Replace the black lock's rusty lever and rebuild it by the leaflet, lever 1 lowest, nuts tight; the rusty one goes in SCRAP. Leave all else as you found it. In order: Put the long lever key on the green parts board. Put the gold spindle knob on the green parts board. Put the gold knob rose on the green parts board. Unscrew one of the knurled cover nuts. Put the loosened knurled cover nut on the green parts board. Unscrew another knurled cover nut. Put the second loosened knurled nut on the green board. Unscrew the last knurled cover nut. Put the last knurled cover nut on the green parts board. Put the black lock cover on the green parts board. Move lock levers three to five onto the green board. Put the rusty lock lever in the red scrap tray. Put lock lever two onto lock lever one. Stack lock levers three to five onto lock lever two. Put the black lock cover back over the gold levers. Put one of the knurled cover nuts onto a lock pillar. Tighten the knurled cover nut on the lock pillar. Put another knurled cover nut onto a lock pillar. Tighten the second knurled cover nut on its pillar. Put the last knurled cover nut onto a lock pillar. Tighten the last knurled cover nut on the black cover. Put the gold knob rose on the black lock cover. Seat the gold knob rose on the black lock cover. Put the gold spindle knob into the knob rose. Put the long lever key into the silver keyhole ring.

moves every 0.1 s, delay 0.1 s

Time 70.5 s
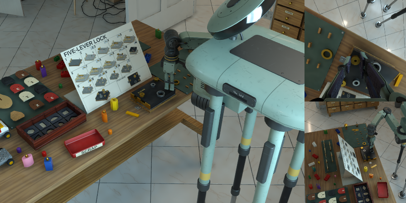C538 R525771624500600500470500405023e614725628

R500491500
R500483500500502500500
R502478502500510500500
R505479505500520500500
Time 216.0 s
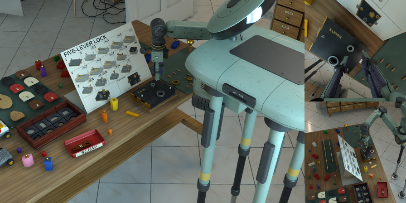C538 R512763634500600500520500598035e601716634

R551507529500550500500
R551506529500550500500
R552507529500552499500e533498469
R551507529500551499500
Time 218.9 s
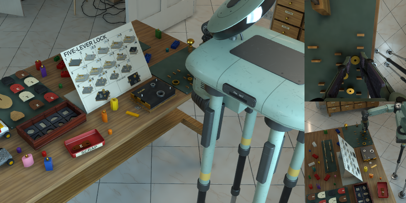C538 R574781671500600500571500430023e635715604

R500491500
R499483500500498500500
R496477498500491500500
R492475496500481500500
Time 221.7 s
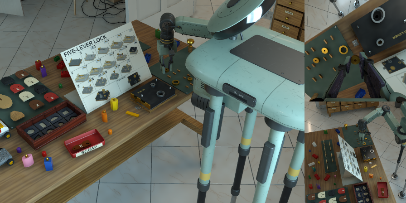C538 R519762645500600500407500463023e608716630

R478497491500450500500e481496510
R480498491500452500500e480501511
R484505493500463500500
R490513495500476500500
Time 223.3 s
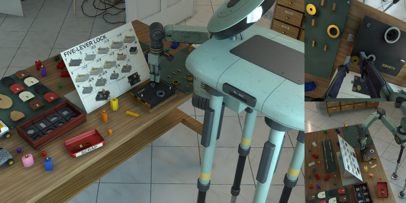C538 R509771640500600500450500414023e598722638

R500501500500555500500
R500501500500555500500
R500501500500554500500e501480493
R500501500500555500500
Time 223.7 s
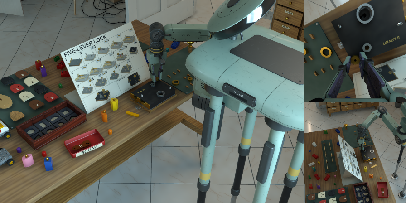C538 R509771640500600500402500482023e599714635

R500501500500555500500
R500501500500554500500e500494498
R500501500500554500500e500499500
R500501500500553500500e500497499
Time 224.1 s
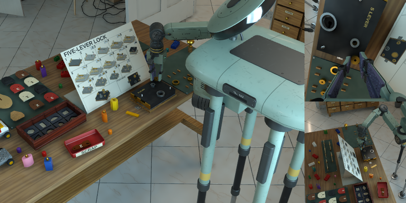C538 R509771640500600500413500549023e599709633

R500501500500554500500e500501500
R500501500500555500500
R500501500500554500500e500505502
R500501500500554500500e500503501
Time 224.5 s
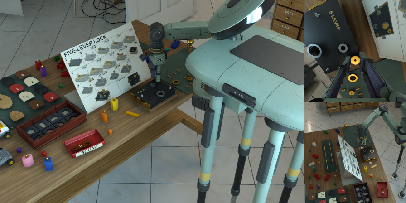C538 R509771640500600500471500596023e599708633

R500501500500555500500e499499500
R500501500500555500500e500500500
R500501500500555500500
R500501500500554500500e499505502
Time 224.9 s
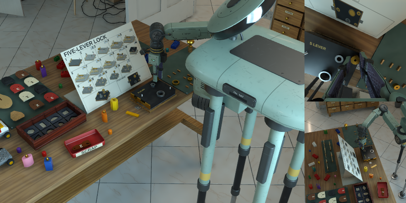C538 R509771640500600500547500588023e599709633

R500501500500553500500
R500501500500554500500e500498499
R500500500500555500500e500502501
R500501500500554500500
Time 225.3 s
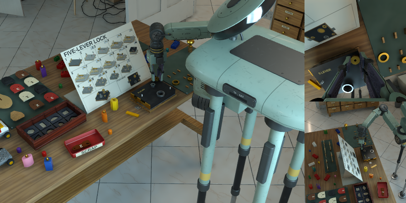C538 R509771640500600500596500530023e599708633

R500501500500553500500e500502501
R500500500500555500500e500503501
R500500500500554500500e500505502
R500500500500554500500e500502501
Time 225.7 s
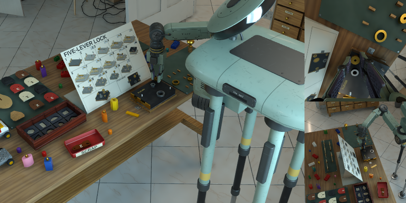C538 R509771640500600500589500455023e599709633

R500500500500550500500
R500500500500533500500
R500500500500514500500
hold
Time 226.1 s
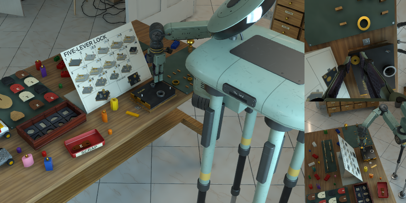C538 R509771640500600500550500414023e599707633

hold
R500500500500498500510
R500500500500494500508
R500500500500475500500
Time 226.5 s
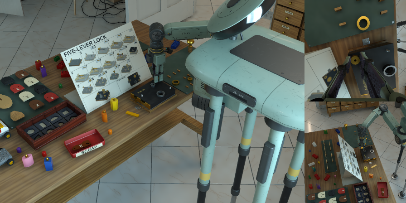C538 R509771640500600500551500414026e598707633

R500500500500455500500
R500501500500445500500e501524508
R500501500500444500500
R500500500500442500500
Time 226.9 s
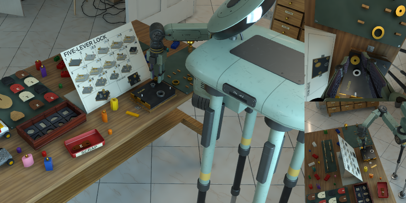C538 R509772640500600500592500460032e599713635

R500500500500441500500
R499500500500442500500
R500500500500441500500
R500500500500441500500
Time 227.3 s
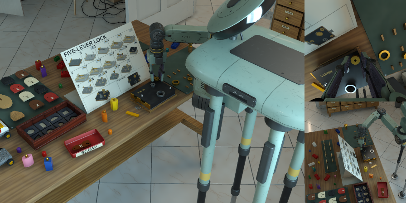C538 R508771640500600500591500541031e598721637

R500500500500441500500e499503501
R500500500500442500500
R500500500500442500500e499504501
R500500500500442500500e500496499
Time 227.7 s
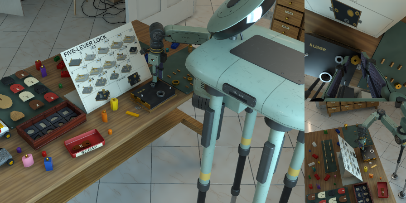C538 R509771640500600500531500595031e598724638

R500500500500442500500
R500499500500442500500e500503501
R500500500500441500500e501496499
R500500500500442500500
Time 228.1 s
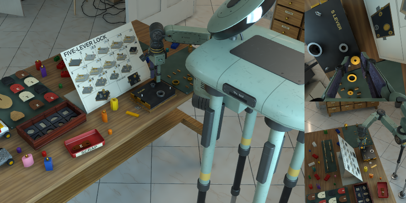C538 R508771640500600500442500581031e598724638

R500500500500442500500e500504501
R500500500500442500500e501497499
R500500500500442500500e501496499
R500500500500441500500
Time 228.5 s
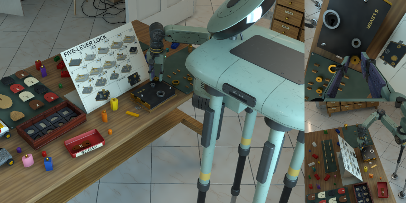C538 R509771640500600500402500522031e598724638

R500500500500442500500e500504501
R500500500500441500500e501496499
R500500500500442500500
R500500500500442500500
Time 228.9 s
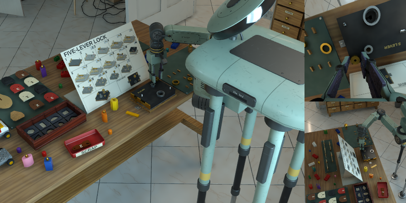C538 R509771640500600500424500435031e598724638

R500500500500445500500
R500500500500465500500
R500500500500487500500
hold
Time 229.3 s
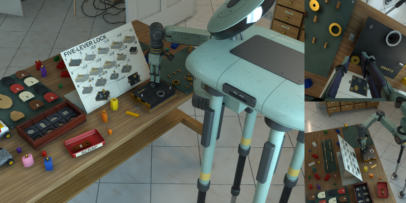C538 R509771640500600500467500406031e597728639

R500500500
R500500500500500500483
R500500500500501500500
R500500500500506500500
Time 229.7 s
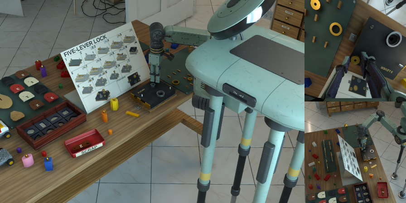C538 R509771640500600500467500405028e597729639

R500500500500524500500
R500500500500545500500
R500500500500555500500
R500500500500558500500
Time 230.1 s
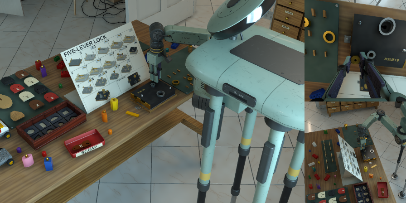C538 R509771640500600500423500436023e598725638

R500500500500558500500
R500500500500558500500e502479494
R500500500500558500500
R500500500500557500500
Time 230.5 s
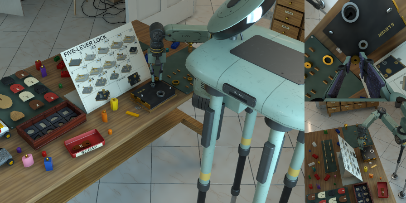C538 R509771640500600500400500503022e599719636

R500500500500558500500
R499500500500559500500
R499500500500558500500e499484495
R499500500500559500500e500496499
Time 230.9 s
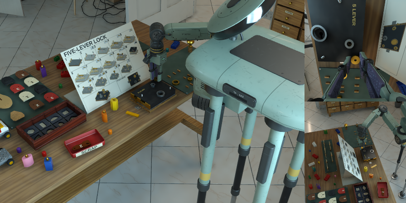C538 R509771640500600500435500576022e599711634

R499500500500558500500
R499500500500557500500e500503501
R499500500500558500500e501500500
R500500501500558500500e500503501
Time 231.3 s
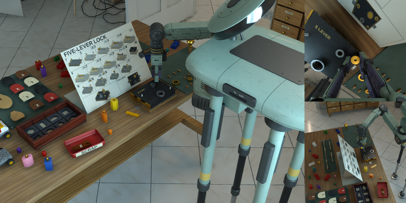C538 R509771640500600500512500599022e599709633

R500500501500558500500e500502501
R500500501500559500500e500499500
R500500501500559500500e501500500
R500500501500558500500e500497499
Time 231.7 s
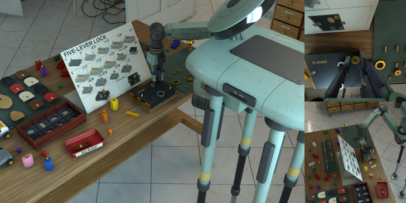C538 R509771640500600500581500558022e599709633

R500500501500559500500e500503501
R500500501500559500500e500498499
R500500501500559500500e500501500
R500500500500558500500e500500500
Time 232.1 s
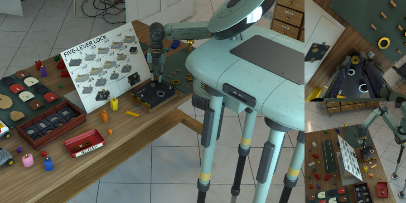C538 R508771640500600500598500479022e599709633

R500500500500558500500
R500500500500555500500e499485494
R501500500500535500500
R501500500500514500500
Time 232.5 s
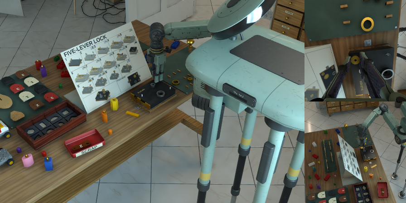C538 R508771640500600500554500416022e599706632

hold
hold
R500500500500499500510
R500500500500494500508
R500500500500475500500
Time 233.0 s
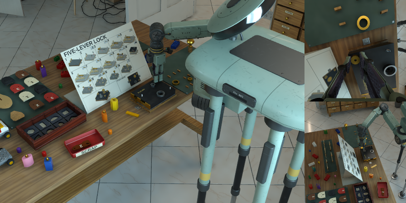C538 R508771640500600500550500413023e599705632

R500500500500455500500
R500500500500445500500
R500500500501443500500
R500500500501442500500e499523508
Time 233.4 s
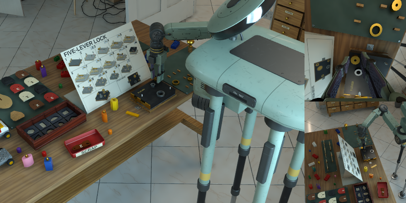C538 R509771640500600500587500451031e599710634

R500500500500442500500
R500500500500442500500
R500500500500442500500
R500500500500441500500
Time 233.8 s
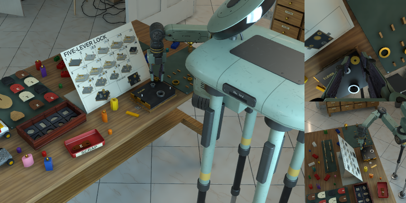C538 R509771640500600500595500531031e599719636

R500500500500442500500
R500500500500442500500e497506502
R500500500500441500500e499498500
R500500500500441500500
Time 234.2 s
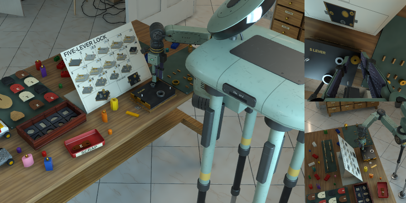C538 R509771640500600500541500591031e598724638

R500500500501442500500e500500500
R500501500500443500500e500496499
R500500500500443500500
R500499500500443500500e500500500
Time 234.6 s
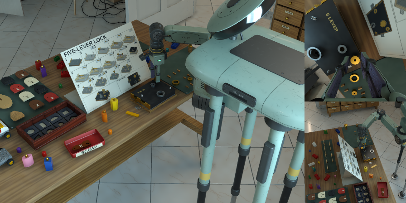C538 R509771640500600500459500591031e598723638

R500500500500442500500e500496499
R500500500500442500500
R500500500500442500500e500500500
R500500500500441500500e501496499
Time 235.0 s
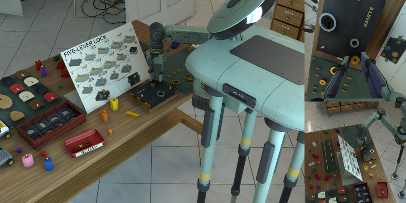C538 R509771640500600500405500532031e598724638

R500500500500442500500
R500500500500443500500e500500500
R500500500500443500500e500496499
R500500500500443500500
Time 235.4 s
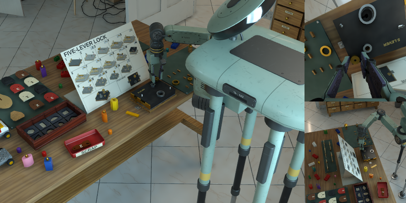C538 R508771640500600500413500450031e598724638

R500500500500446500500
R500500500500465500500
R500500500500485500500
hold
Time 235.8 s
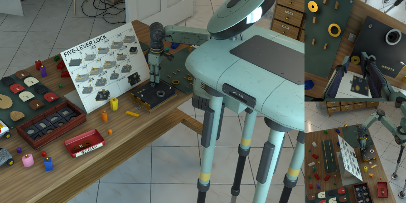C538 R509771640500600500467500406031e597727638

hold
R500500500500501500483
R500500500501506500500
R500500500501525500500
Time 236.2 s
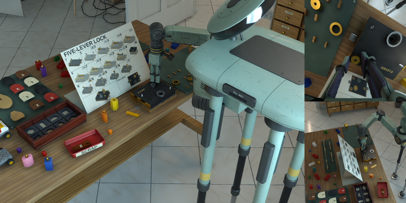C538 R509771640500600500467500406029e597727638

R500500499500545500500
R500500500500555500500
R500500500500558500500
R500500500500558500500e502481495
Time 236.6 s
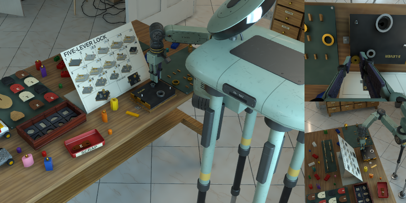C538 R509771640500600500424500435023e598722637

R500500500500559500500
R500500500500558500500
R499500500500558500500
R499500500500558501500
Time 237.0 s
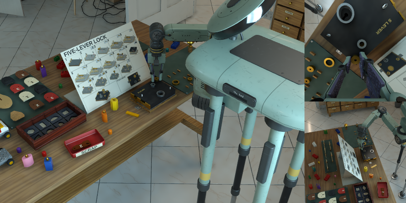C538 R509771640500600500401500513023e599715635

R499500500500558501500
R499500500500557500500e500494498
R499500500500558500500e500500500
R499500500500558500500e500505502
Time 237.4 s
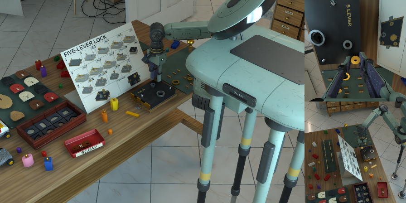C538 R509771640500600500443500582022e599709633

R499500501500559500500
R499500501500559500500e500503501
R500500501501559500500e500501500
R500500501501558500500e500503501
